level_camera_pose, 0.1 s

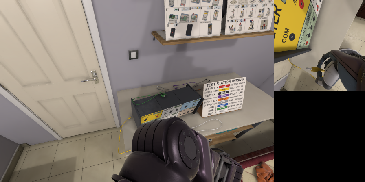R 27 730 308, -89 42 19, 45 88 14, 0, tips 9 28 90, 18 44 91, 6 38 52, -8 37 47, -18 35 43. Base. Head -65 44. Camera 1646, 0 70 71, 100 0 0
R507683327411542519545588514000t500500500i500500500m500500500r500500500l500500500 B500500500 E500500

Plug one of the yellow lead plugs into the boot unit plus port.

R515692332411540523543590509000t505514493i501488490r500499500l501499501
